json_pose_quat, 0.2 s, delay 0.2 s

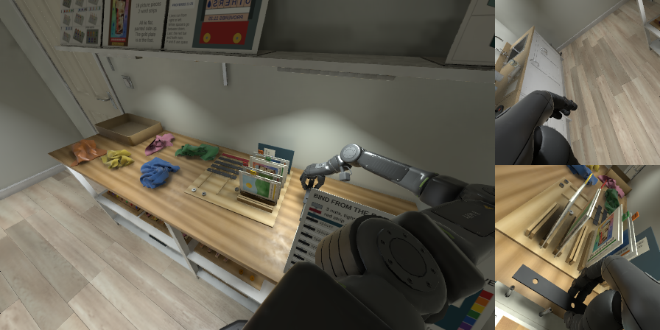R 231 -600 93, 0 1 -100, 94 33 0, 17, tips 15 29 124, 23 62 126, 6 62 126, -10 43 56, -22 42 51. L 276 380 344, 0 0 -100, -87 -50 0, 96, tips 15 12 123, 21 -106 124, 4 -106 125, -13 -107 122, -28 -104 102. Base. Head -43 39. Camera 52 -60 618, 57 -53 -62, -68 -73 0
{"right": {"position": [0.231, -0.600, 0.093], "rotation": [0.001, -0.578, -0.816, -0.004], "gripper": 0.017, "thumb": [0.015, 0.029, 0.124], "index": [0.023, 0.062, 0.126], "middle": [0.006, 0.062, 0.126], "ring": [-0.010, 0.043, 0.056], "little": [-0.022, 0.042, 0.051]}, "left": {"position": [0.276, 0.380, 0.344], "rotation": [0.001, -0.866, 0.500, 0.000], "gripper": 0.096, "thumb": [0.015, 0.012, 0.123], "index": [0.021, -0.106, 0.124], "middle": [0.004, -0.106, 0.125], "ring": [-0.013, -0.107, 0.122], "little": [-0.028, -0.104, 0.102]}, "base": [0.000, 0.000, 0.000], "head": [-0.753, 0.673]}

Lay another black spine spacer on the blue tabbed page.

{"right": {"position": [0.230, -0.602, 0.077], "rotation": [0.002, -0.571, -0.821, 0.000], "gripper": 0.003, "thumb": [0.016, 0.041, 0.122], "index": [0.022, 0.055, 0.124], "middle": [0.006, 0.057, 0.123], "ring": [-0.010, 0.044, 0.055]}, "head": [-0.751, 0.672]}
